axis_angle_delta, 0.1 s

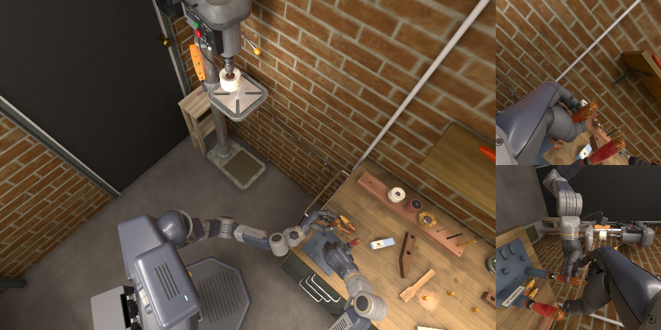R 598 -58 252, 57 41 -71, -58 81 0, 47, tips 15 4 124, 15 89 126, 6 43 74, -10 40 66, -22 39 60. L 655 41 192, 87 -49 -5, -49 -87 -7, 16, tips 15 -30 124, 20 -62 126, 5 -61 126, -13 -60 121, -28 -56 109. Base. Camera 252 -101 1295, 14 41 -90, 93 -36 -1

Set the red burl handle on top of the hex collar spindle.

right position: 0.0 0.0 0.0; gripper: 4.7; thumb: 0.0 0.0 0.0; index: -0.1 0.0 0.0; middle: 0.0 0.0 0.0; ring: 0.0 0.0 0.0; little: 0.0 0.0 0.0
left position: 0.0 0.0 -0.2; rotation: -0.06 0.98 0.21 0.2; gripper: 0.2; thumb: 0.3 -3.3 -1.4; index: 0.0 2.0 -0.8; middle: 0.0 1.0 -0.4; ring: 0.0 0.4 -0.2
base: 0.0 0.0 0.0
